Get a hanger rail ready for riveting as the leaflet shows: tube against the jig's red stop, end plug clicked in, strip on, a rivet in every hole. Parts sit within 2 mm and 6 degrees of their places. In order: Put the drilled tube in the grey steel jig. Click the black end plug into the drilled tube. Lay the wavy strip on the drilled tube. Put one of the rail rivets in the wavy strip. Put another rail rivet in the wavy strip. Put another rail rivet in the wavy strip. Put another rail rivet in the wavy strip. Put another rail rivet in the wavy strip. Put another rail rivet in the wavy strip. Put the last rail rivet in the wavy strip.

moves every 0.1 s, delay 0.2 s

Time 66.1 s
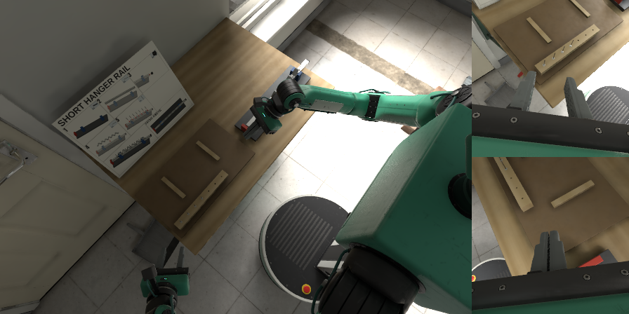C570 R512723354438572467453500588001e629720379 L458704255497568574600500504040e525701158

R534500542500503500500e538488513
R533500541500503500500e537485512
R533500542500503500500e537483511
R533500542500503500500e536483509
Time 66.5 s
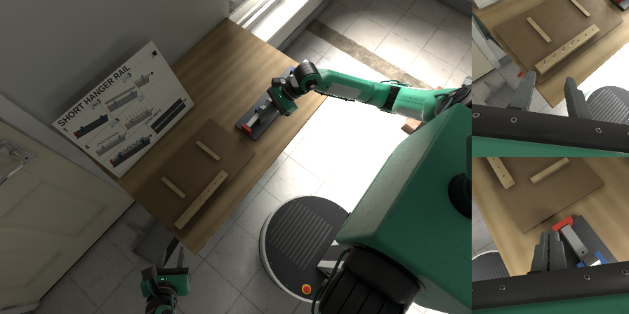C570 R526723372437572470457500590001e646716385 L458704255497568574600500504040e525701158

R534500543500504500500
R534500542500504500500
R532501541500503500500
R530504542500502500500
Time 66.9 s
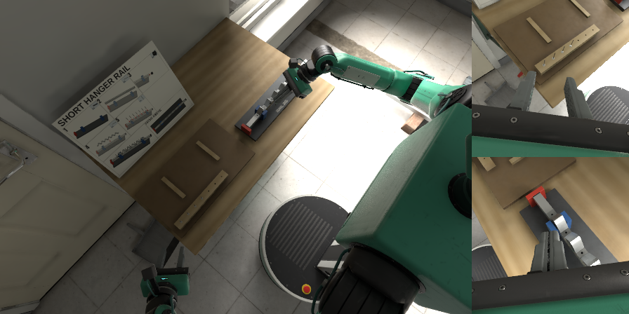C570 R540723391435571473462500593001e663708389 L458704256497568574600500504040e525701158

R526507540500502500500e518488501
R519508532e510494500
R513508523e505497500
R507504512
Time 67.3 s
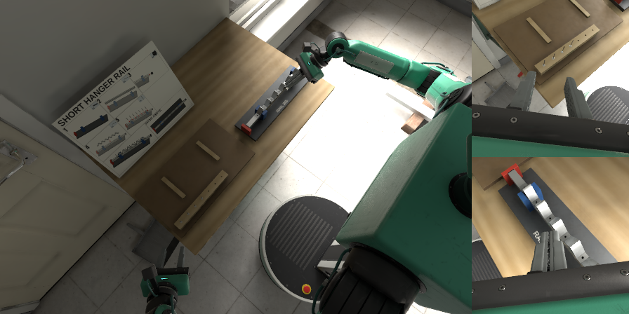C570 R553725409434571475465500594001e674700391 L458704256497568574600500504040e525701158

R503501504
hold
hold
hold
hold
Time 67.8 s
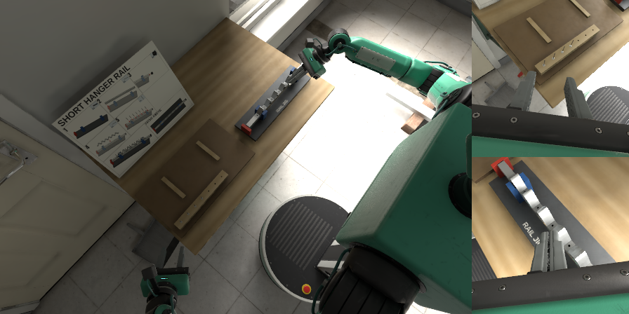C570 R555727413434571475465500594001e676699391 L458704256497568573600500504040e525701158

R500499499
R500499498
hold
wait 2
R497501509
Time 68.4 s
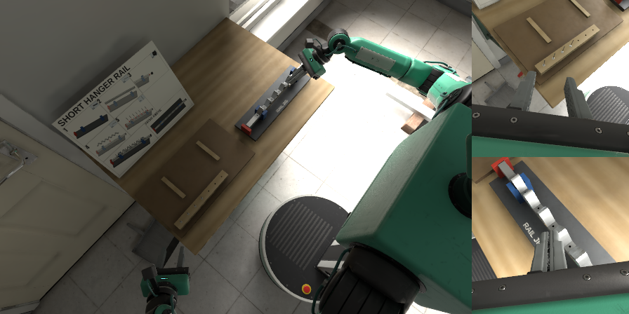C570 R555727413434571476465500594001e676700391 L458704256497568573600500504040e525701158

R494502517
R495502515500500499500
R497503509
R499504504
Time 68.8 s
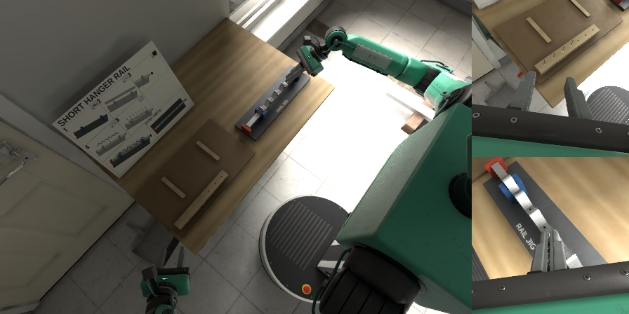C570 R553728418435571475465500594001e673700392 L458704256497568573600500504040e525701158

R501505501
R501505500
R501505499
R501504499
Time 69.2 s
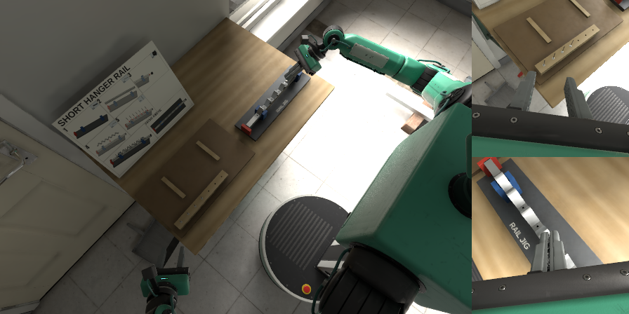C570 R552730419435572475465501594001e671700393 L458704256497568574600500504040e525701158

R501504500
R501507500
R501509499
R500506499
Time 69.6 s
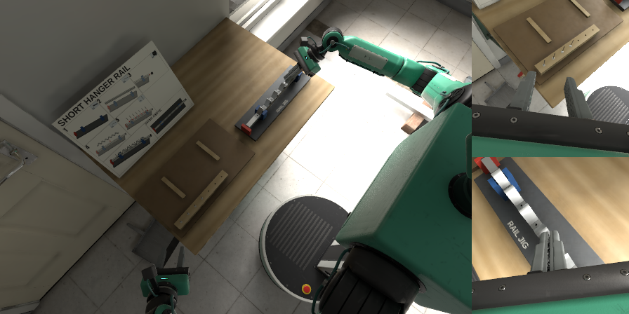C570 R552732419435572475465501594001e671701392 L458704256497568574600500504040e525701158

hold
hold
R500500499500500500513
hold
hold
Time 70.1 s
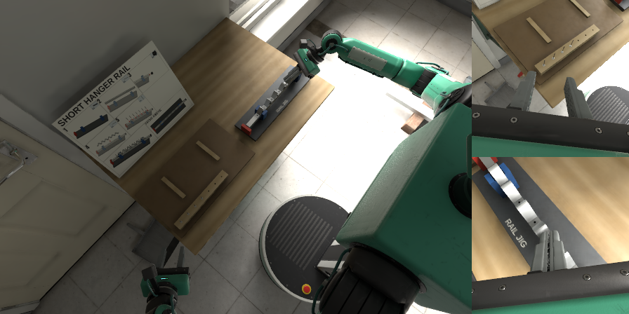C570 R552734419435572476465500594001e671702392 L458704256497568574600500504040e525701158

hold
R501492500
R501479499
R494475490500500501506
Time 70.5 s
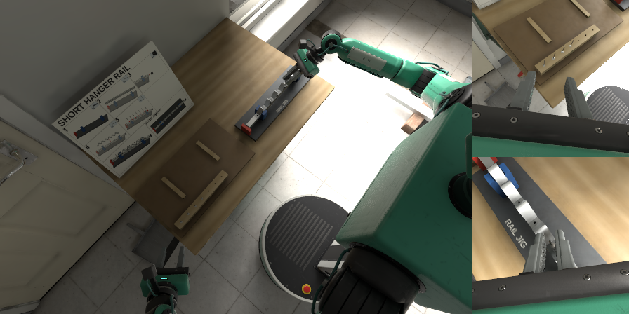C570 R552735419435572475465501594014e671702392 L458704256497568573600500504040e525701158

R483482474500498501500e489505501
R475491461500497500500e481513497
R471496456500497500500
R470498455500497500500
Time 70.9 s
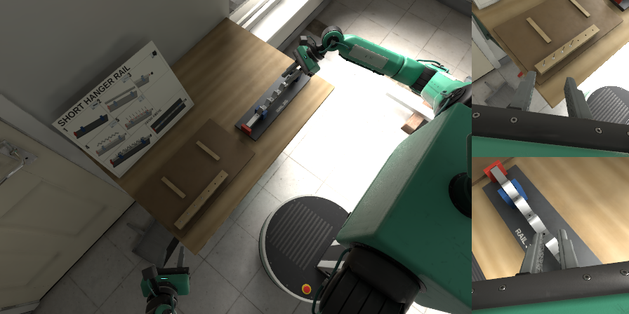C570 R549727414435572475464500593020e670701393 L458704256497568573600500504040e525701158

R470499454500497500500
R471498455500497501500
R471498456500497501500e469517490
R471499455500497500500e465518488
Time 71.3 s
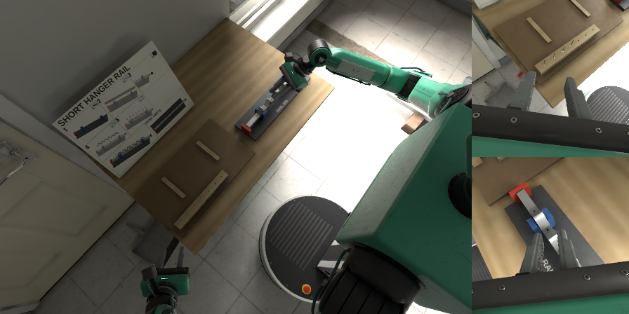C570 R535726395436572472460500592020e659708391 L458704256497568573600500504040e525701158

R470499455500497500500
R470499454500496500500
R471498455500496501500
R471499455499497501500
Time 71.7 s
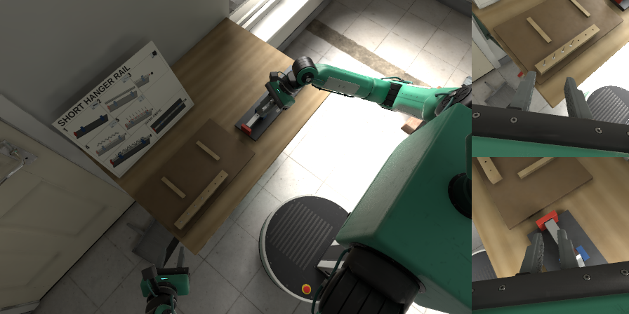C570 R522726375438572469456500590020e645715387 L458704255497568573600500504040e525701158

R471499456499497500500e463512481
R471498456500497500500
R471499454500497500500
R471499456500497501500
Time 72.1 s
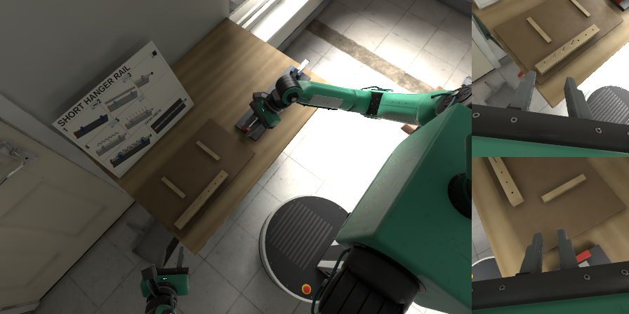C570 R508726356439571466451501587020e629720380 L458704255497568573600500504040e525701158

R472498456500497501500
R472498456500497501500e463503476
R471499455500497500500e463502473
R471500456500497500500
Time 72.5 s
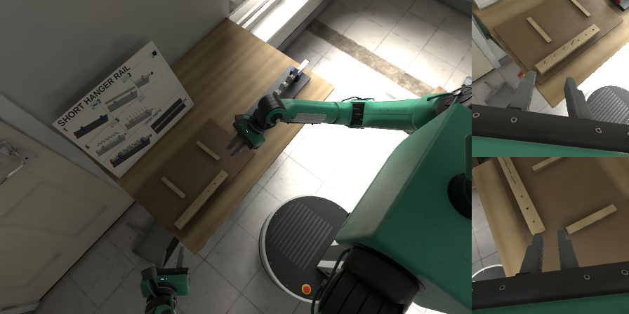C570 R495726336441571463447500585020e612722372 L458704255497568574600500504040e525701158

R471501456500497501500
R472506459
R473513462500499500500
R477516468e480498474
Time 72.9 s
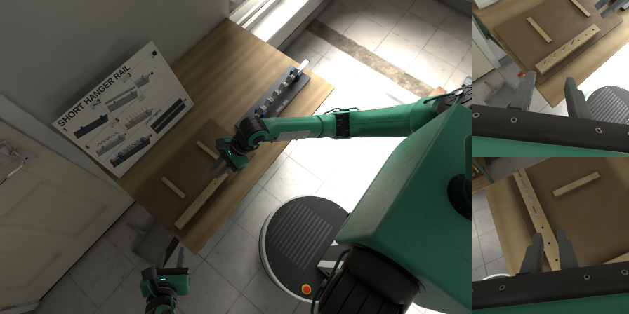C570 R481727316442571460443500582020e597722360 L457704255497568574600500504040e525701158

R483516477e486500478
R491511486
R497505495
hold
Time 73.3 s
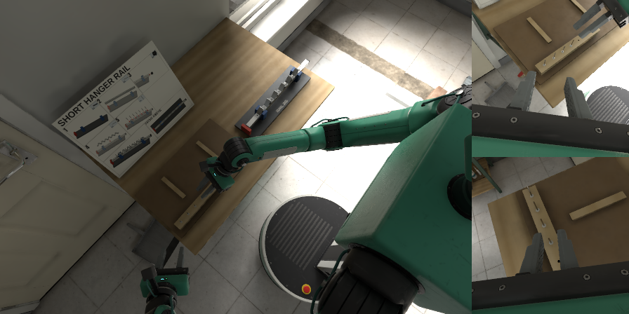C570 R470733302443572459442500582020e587721350 L457704255497568574600500504040e525701158

hold
hold
hold
hold
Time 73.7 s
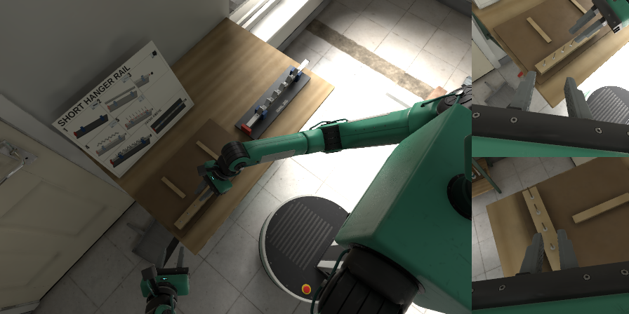C570 R469735301443571460442500582020e587721349 L458704255497568574600500504040e525701158

R502499501
hold
R502499501
hold
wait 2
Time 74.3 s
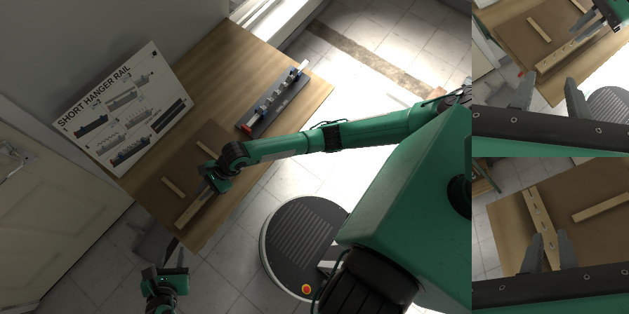C570 R470735301443571460443500582020e587721349 L458704255497568574600500504040e525701158

R501505499500499501500
R500511497
R501513498
R501511499
R501506500
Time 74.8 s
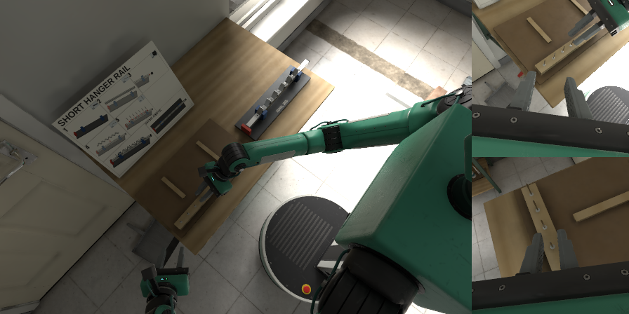C570 R469738300443571459442500581020e587721349 L458704255497568574600500504040e525701158

hold
hold
R502499500500500501480
hold
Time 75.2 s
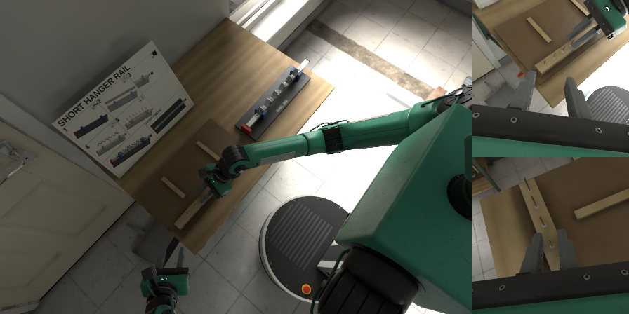C570 R469741300443571459442500581020e588722348 L458704255497568574600500504040e525701158

R501499500
hold
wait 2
R501488500
R502477501
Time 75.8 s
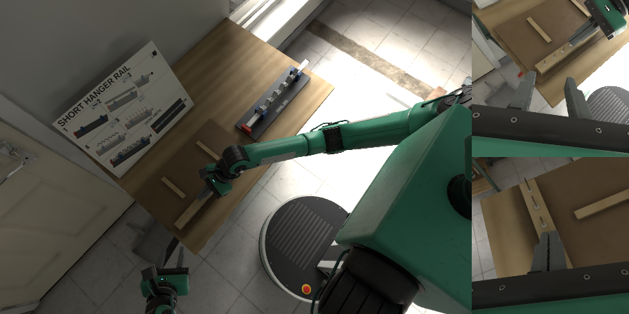C570 R469741300442571459442500581001e588722348 L458704255497568574600500504040e525701158

R503466502
R505461505e492493505
R515469518500502499500e503498511
R525480531500503499500e517503520
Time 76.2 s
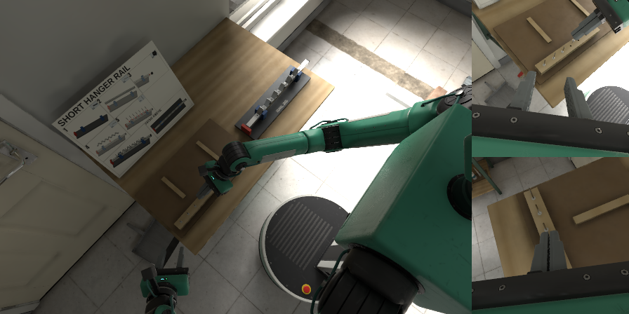C570 R470732300442570459442499581001e586720350 L458704255497568574600500504040e525701158

R531492539499503500500e528506524
R533497541499503500500e533506524
R534500542500503500500e534506523
R533500541500503500500
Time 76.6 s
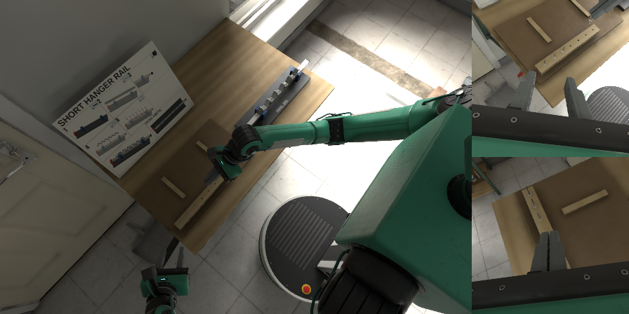C570 R478723312441571461445500583001e593721357 L458704255497568574600500504040e525701158

R533501541500503500500
R533500541500503500500
R533500542500503500500
R533499541500503500500e537497518
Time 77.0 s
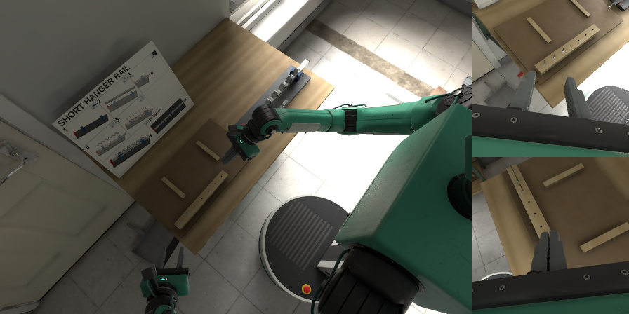C570 R493723330439571464449500586001e609723368 L458704255497568574600500504040e525701158

R533500541500503499500e537496516
R533500541500504499500
R533500541500504500500
R533500541500503500500
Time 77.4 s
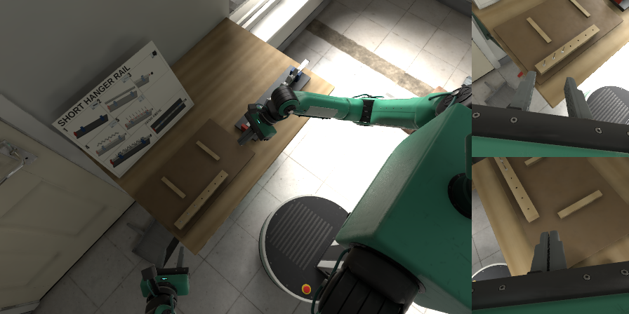C570 R507723348438571467453500588001e625722376 L458704255497568574600500504040e525701158

R533500542500503500500
R532500541500503500500e537488512
R532500540500503500500e536487509
R533500541500503500500e536485509
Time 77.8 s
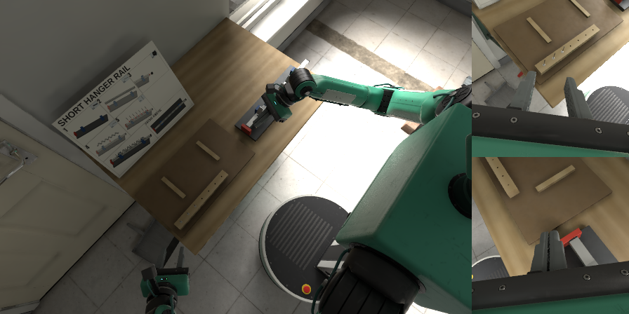C570 R521723366436571470458500591001e643717384 L458704255497568574600500504040e525701158

R533500541500503500500
R532501541500504500500
R530504541
R526507539500502500500
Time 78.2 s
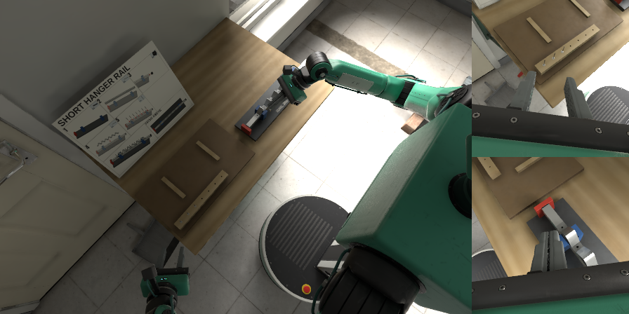C570 R535723384435571473462501593001e659710388 L458704255497568574600500504040e525701158

R519508532
R512507523
R506505512
hold
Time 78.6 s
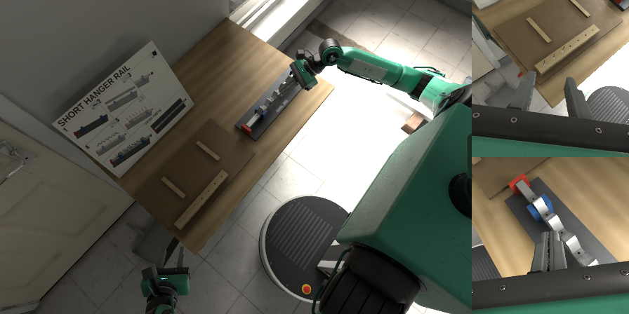C570 R546725401434571475465501594001e670704390 L458704256497568574600500504040e525701158

hold
hold
hold
hold
R500499499
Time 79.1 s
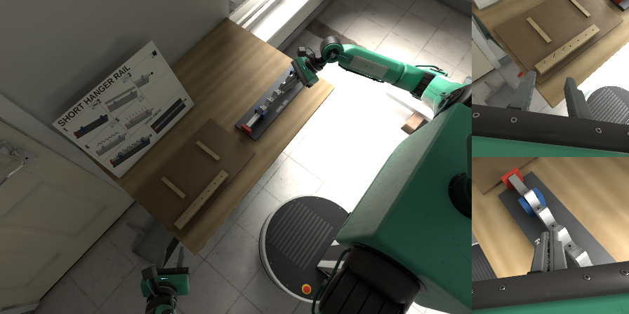C570 R547727404434571475465501594001e671703390 L458704256497568573600500504040e525701158

hold
R501499499
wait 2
R497500508e492503501
R494502516501500500500e487504503
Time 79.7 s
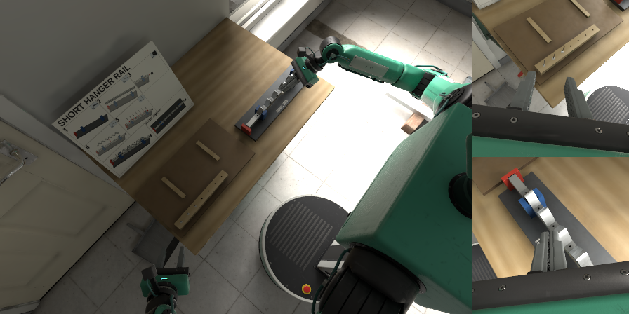C570 R547727404434571475465501594001e671703390 L458704256497568573600500504040e525701158

R494503516
R497503510
R500504504
R501505500
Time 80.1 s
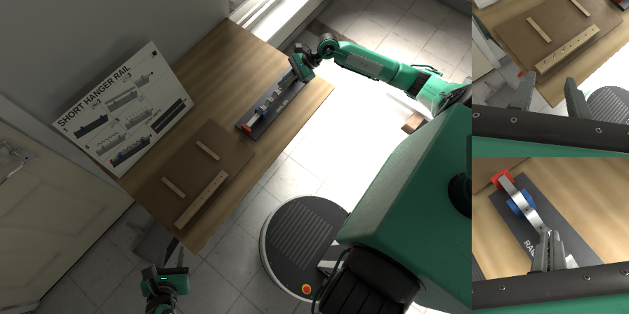C570 R545728409434571476465500594001e668704391 L458704256497568573600500504040e525701158

R501505499
R500505500
R500504500
R501504499
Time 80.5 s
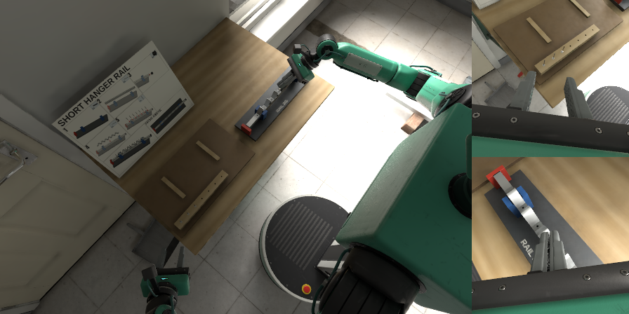C570 R545730410434571476465500594001e667705391 L458704256497568574600500504040e525701158

R501507499
R501509499
hold
hold
